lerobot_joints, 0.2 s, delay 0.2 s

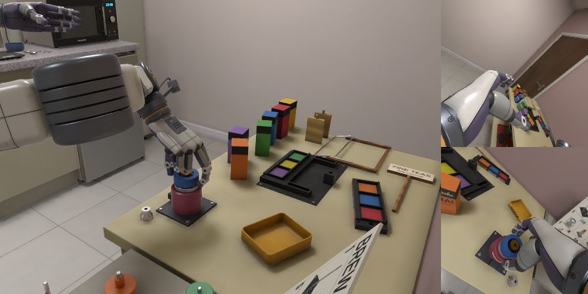R joints 113 55 -120 100 71 -99 125, 547 -404 89, 1 0 -100, 11 -99 0, 68, tips 15 5 124, 24 88 126, 6 88 125, -10 40 66, -21 39 59. L joints 57 16 -15 116 42 -75 92, 587 49 386, 28 -94 -17, -96 -27 -6, 96, tips 15 12 123, 21 -106 124, 4 -106 125, -13 -107 122, -28 -104 102. Torso joints 591. Camera 30 -847 471, 75 51 -42, 57 -82 2
{"right_j1.pos": 113.5, "right_j2.pos": 54.5, "right_j3.pos": -119.7, "right_j4.pos": 99.9, "right_j5.pos": 71.1, "right_j6.pos": -99.0, "right_j7.pos": 125.4, "right_grip.pos": 71, "right_thumb_x.pos": 14.7, "right_thumb_y.pos": 5.4, "right_thumb_z.pos": 124.4, "right_index_x.pos": 24.3, "right_index_y.pos": 87.8, "right_index_z.pos": 125.5, "right_middle_x.pos": 6.2, "right_middle_y.pos": 88.4, "right_middle_z.pos": 125.4, "right_ring_x.pos": -9.6, "right_ring_y.pos": 40.3, "right_ring_z.pos": 65.7, "right_little_x.pos": -21.4, "right_little_y.pos": 39.0, "right_little_z.pos": 59.2, "left_j1.pos": 56.6, "left_j2.pos": 16.4, "left_j3.pos": -15.3, "left_j4.pos": 116.0, "left_j5.pos": 42.2, "left_j6.pos": -75.0, "left_j7.pos": 91.5, "left_grip.pos": 100, "left_thumb_x.pos": 15.0, "left_thumb_y.pos": 12.0, "left_thumb_z.pos": 123.1, "left_index_x.pos": 21.1, "left_index_y.pos": -105.6, "left_index_z.pos": 124.2, "left_middle_x.pos": 4.0, "left_middle_y.pos": -106.2, "left_middle_z.pos": 125.3, "left_ring_x.pos": -12.6, "left_ring_y.pos": -106.9, "left_ring_z.pos": 121.5, "left_little_x.pos": -28.2, "left_little_y.pos": -104.4, "left_little_z.pos": 102.2, "t1.pos": 591.4}

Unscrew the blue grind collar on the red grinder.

{"right_j1.pos": 108.9, "right_j2.pos": 43.4, "right_j3.pos": -119.4, "right_j4.pos": 76.9, "right_j5.pos": 94.4, "right_j6.pos": -112.4, "right_j7.pos": 159.3, "right_grip.pos": 55, "right_thumb_x.pos": 14.8, "right_thumb_y.pos": 12.8, "right_thumb_z.pos": 124.4, "right_index_x.pos": 23.5, "right_index_y.pos": 79.0, "right_index_z.pos": 125.5, "right_middle_x.pos": 6.1, "right_middle_y.pos": 79.6, "right_middle_z.pos": 125.5, "right_ring_x.pos": -9.7, "right_ring_y.pos": 40.3, "right_ring_z.pos": 65.5, "right_little_x.pos": -20.7, "right_little_y.pos": 39.0, "right_little_z.pos": 59.2, "left_j1.pos": 56.6, "left_j2.pos": 16.4, "left_j3.pos": -15.2, "left_j4.pos": 116.1, "left_j5.pos": 42.3, "left_j6.pos": -75.0, "left_j7.pos": 91.5, "left_grip.pos": 100, "left_thumb_x.pos": 15.0, "left_thumb_y.pos": 12.0, "left_thumb_z.pos": 123.1, "left_index_x.pos": 21.1, "left_index_y.pos": -105.6, "left_index_z.pos": 124.2, "left_middle_x.pos": 4.0, "left_middle_y.pos": -106.2, "left_middle_z.pos": 125.3, "left_ring_x.pos": -12.6, "left_ring_y.pos": -106.9, "left_ring_z.pos": 121.5, "left_little_x.pos": -28.2, "left_little_y.pos": -104.4, "left_little_z.pos": 102.2, "t1.pos": 591.6}
